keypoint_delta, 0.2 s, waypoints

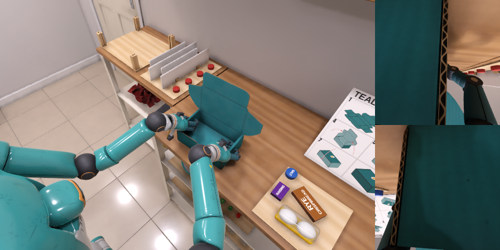R 149 743 501, 57 63 53, -67 -1 74, 5, tips 0 -17 145, 12 4 145, -12 6 146. L -5 738 643, 54 64 54, -70 0 71, 5, tips 0 16 145, 12 -6 146, -12 -6 146. Base. Camera 1646, -3 76 65, 100 4 0

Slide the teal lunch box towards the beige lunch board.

R527500505496500503504500495t500509497i500496498m500495498 L527500504505500496497500503t500491496i500504498m500506497 B500500500
